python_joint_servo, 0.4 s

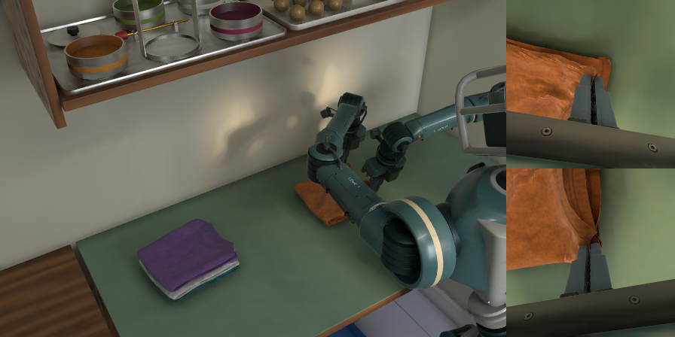R joints 99 13 -102 99 -99 74 -100, 459 28 70, 27 7 -96, 15 -99 -3, 3. L joints 90 6 -92 52 -95 84 54, 612 46 71, 13 2 -99, 14 -99 0, 3. Torso joints 309. Base. Camera -595 775 1075, 76 -28 -59, -37 -93 -4
right.servo_j([1.722, 0.223, -1.783, 1.722, -1.723, 1.283, -1.750])
right.gripper.move(0.003)
left.servo_j([1.574, 0.109, -1.607, 0.903, -1.652, 1.466, 0.945])
left.gripper.move(0.003)
torso.move(0.309)
base.move(0.000, 0.000, 0.000)

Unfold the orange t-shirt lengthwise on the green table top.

right.servo_j([1.762, 0.126, -1.747, 1.649, -1.667, 1.351, -1.749])
right.gripper.move(0.005)
left.servo_j([1.615, 0.201, -1.593, 1.010, -1.639, 1.499, 0.956])
left.gripper.move(0.005)
